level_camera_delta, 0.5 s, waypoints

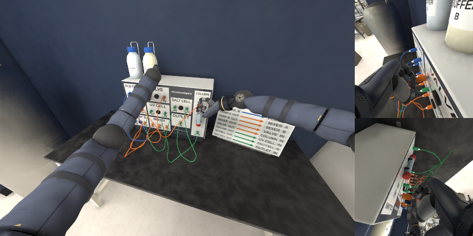R 103 290 558, -74 -10 67, -20 98 -8, 0, tips 17 36 107, 19 52 109, 7 44 65, -10 43 57, -22 41 52. L -192 315 652, 8 91 41, 98 0 -19, 0, tips 16 -37 107, 19 -52 108, 6 -45 63, -10 -43 56, -22 -42 51. Base. Head 4 34. Camera 623, 0 56 83, 100 0 0

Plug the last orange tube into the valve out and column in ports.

R500501501t501504498i500496498m500500500r500500499l500500500 L510495513t502491496i502508495m500500500r500500500l500500500 B500500500 E499501
